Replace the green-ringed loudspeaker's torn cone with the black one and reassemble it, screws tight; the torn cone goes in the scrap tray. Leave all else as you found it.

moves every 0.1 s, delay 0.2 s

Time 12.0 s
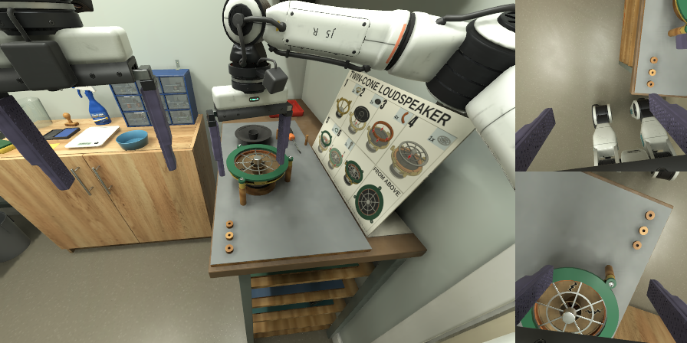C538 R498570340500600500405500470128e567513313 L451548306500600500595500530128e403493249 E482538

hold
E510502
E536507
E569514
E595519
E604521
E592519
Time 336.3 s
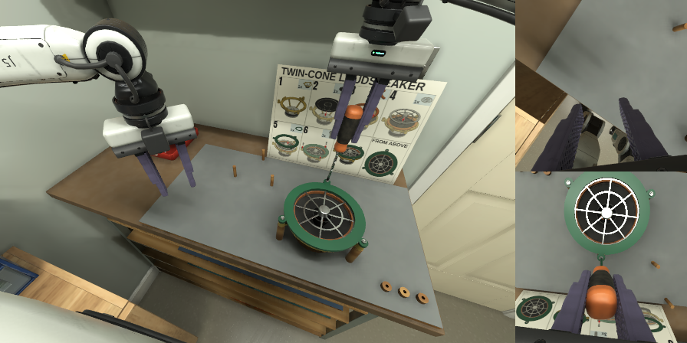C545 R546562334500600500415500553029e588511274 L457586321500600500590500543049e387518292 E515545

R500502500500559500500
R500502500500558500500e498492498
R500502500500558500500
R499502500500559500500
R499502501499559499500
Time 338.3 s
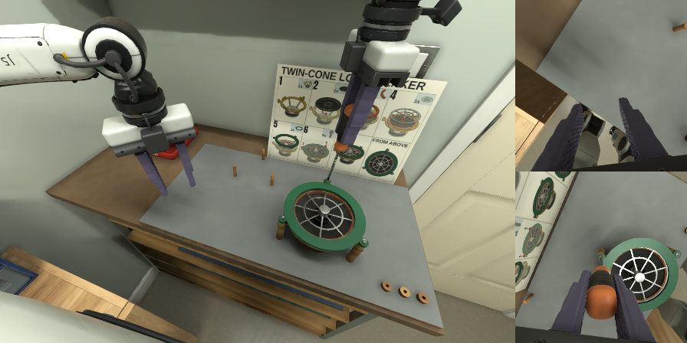C545 R546562334500600500479500402029e582495268 L457586321500600500590500543049e387518292 E515545

R500495501500479500500
R500496500500458500500
R501498500500449500500
R500500500500447500500
R499500500500447500500e504505502
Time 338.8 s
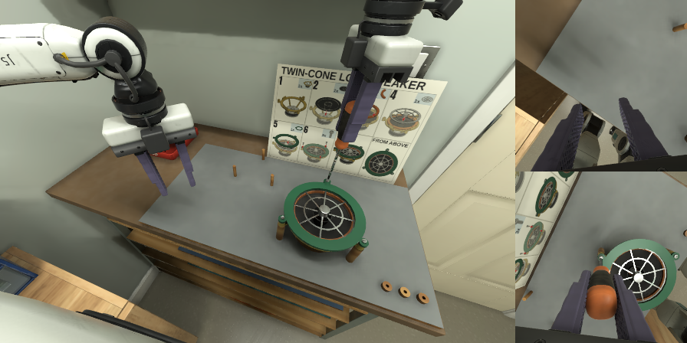C545 R546560334500600500522500402029e582497269 L457586321500600500590500543049e387518292 E515545

R499500500500447500500
R500500500500447500500
R500501500500447500500
R500501500500447500500
R500500499500447500500
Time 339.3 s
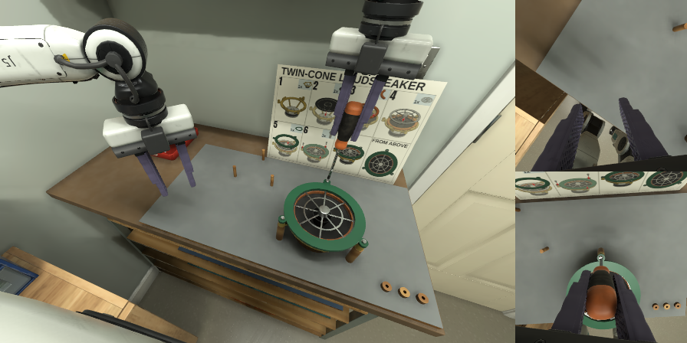C545 R546561334500600500594500467029e584501271 L457586321500600500590500543049e387518292 E515545

R500500499500447500500
R500500500500447500500
R500500500500447500500e501504501
R500500500500447501500
R500500500500447500500
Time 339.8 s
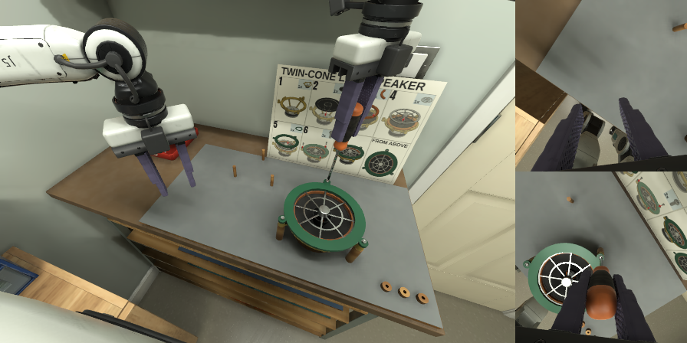C545 R546561334500600500578500562029e586505272 L457586321500600500590500543049e387518292 E515545

R500501500500450500500
R500503499499469500500
R500505500500489500500
hold
R500502500
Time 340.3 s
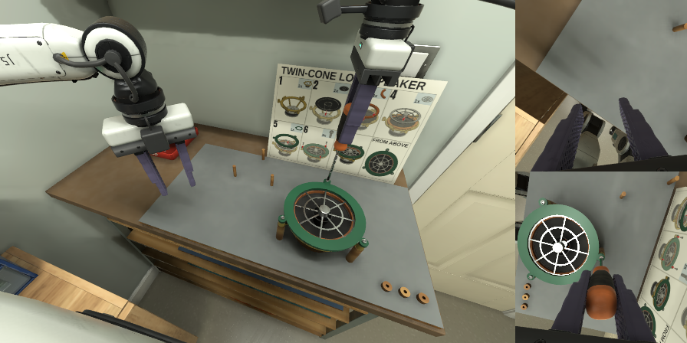C545 R546562334500600500521500598029e587508273 L457585321500600500590500543049e387518292 E515545

hold
hold
R500502500500521500500
R500502501500542500500
R500502501500550500500
R500502501500551500500e497492498
